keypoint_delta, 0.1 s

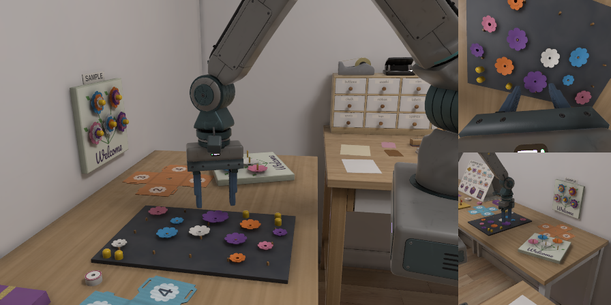R -35 322 743, -1 100 0, -99 -1 -14, 58. Base. Camera 1175, -1 28 96, 100 2 0

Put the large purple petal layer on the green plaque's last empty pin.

R500505498499501500499501499 B500500500
